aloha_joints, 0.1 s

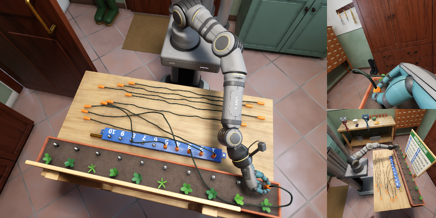R joints -47 76 -50 54 -53 -36 163, 666 381 136, 6 86 -50, 99 -10 -7, 2, tips 12 30 104, 13 51 105, 5 38 53. Torso joints 577. Base. Camera 780 77 892, -40 -12 -91, -20 98 -4
[-0.817, 1.324, -0.871, 0.951, -0.918, -0.634, 2.845, 0.02, 0.012, 0.030, 0.104, 0.013, 0.051, 0.105, 0.005, 0.038, 0.053, 0.577, 0.000, 0.000, 0.000]

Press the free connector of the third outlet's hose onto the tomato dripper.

[-0.837, 1.343, -0.860, 0.986, -0.775, -0.619, 2.672, 0.00, 0.017, 0.061, 0.088, 0.019, 0.022, 0.089, 0.005, 0.038, 0.052, 0.577, 0.000, 0.000, 0.000]
